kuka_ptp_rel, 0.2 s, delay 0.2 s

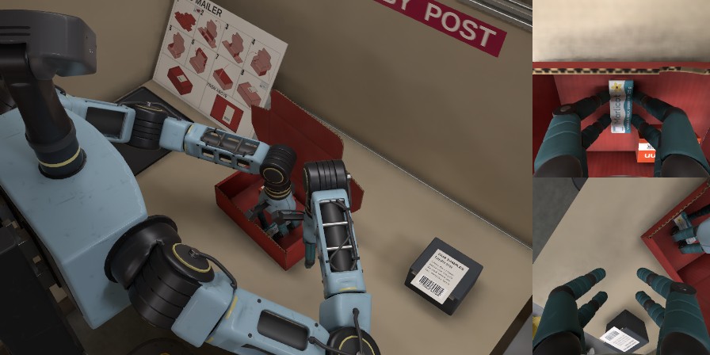R joints 43 52 -47 121 67 -106 6, 403 -210 966, 0 0 -100, 65 76 0, 40, tips 18 -28 131, 19 28 131, -19 28 131, -19 -28 131. L joints 51 3 -73 69 49 -88 -29, 455 -33 820, 0 1 -100, 1 100 1, 25, tips 18 20 131, 19 -21 131, -19 -21 131, -19 20 131. Torso joints 752. Base. Camera -88 -618 1919, 43 49 -76, 75 -66 0

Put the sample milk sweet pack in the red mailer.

L: PTP_REL {A1 -0.09, A2 0.07, A3 -0.04, A4 0.10, A5 -0.04, A6 0.05, A7 0.05}
L: GRIP(34.2)
L: SET_thumb({thumb_x 0.0, thumb_y 2.0, thumb_z 0.1})
L: SET_index({index_x 0.0, index_y -2.1, index_z 0.2})
L: SET_middle({middle_x 0.0, middle_y -2.0, middle_z 0.2})
L: SET_ring({ring_x 0.0, ring_y 3.0, ring_z 0.2})
